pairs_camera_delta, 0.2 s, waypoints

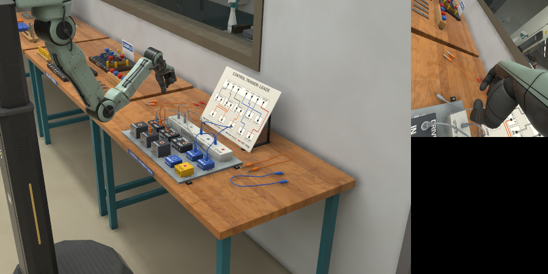R -189 -229 2484, 18 84 51, 17 -54 83, 14, tips 22 33 128, 23 80 131, 7 52 90, -13 48 80. Base. Camera 1078, 1 -90 -44

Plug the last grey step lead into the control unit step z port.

position x=-20 y=+5 z=+36 rotation rx=-2.6 ry=+4.4 rz=+13.7 grip=+1 thumb thumb_x=+0 thumb_y=+0 thumb_z=+0 index index_x=+0 index_y=+0 index_z=+0 middle middle_x=+0 middle_y=+0 middle_z=+0 ring ring_x=+0 ring_y=+0 ring_z=+0 | base forward=+0 left=+0 turn_left=+0.0
